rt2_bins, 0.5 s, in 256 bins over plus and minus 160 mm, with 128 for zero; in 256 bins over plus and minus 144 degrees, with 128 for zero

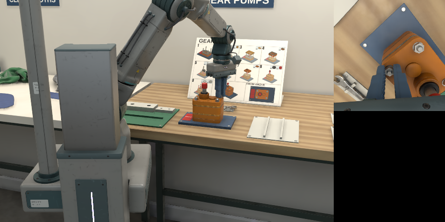R 349 -388 101, -1 0 -100, -59 81 0, 12. Camera -1068 -212 492, 95 2 -31, 2 -100 -1

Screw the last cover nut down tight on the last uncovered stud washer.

0 128 128 128 128 127 79 255
